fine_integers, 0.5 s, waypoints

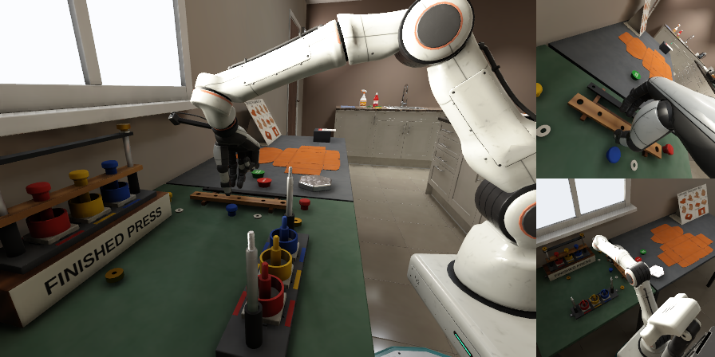R 648 -271 65, 0 0 -100, -19 -98 0, 44, tips 22 34 176, 33 99 178, 9 99 178, -14 57 94, -30 55 85. Base. Camera 509 453 337, 4 -94 -33, -100 -4 0
64802,-27147,6468,-31223,3051,20,4372,2153,3410,17618,3344,9924,17772,912,9899,17829,-1384,5706,9405,-3043,5529,8510,0,0,0

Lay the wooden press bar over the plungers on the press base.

64669,-27228,2873,-31219,3176,139,4359,2162,3368,17625,3342,9944,17768,910,9888,17832,-1386,5708,9407,-3015,5530,8524,0,5,-1
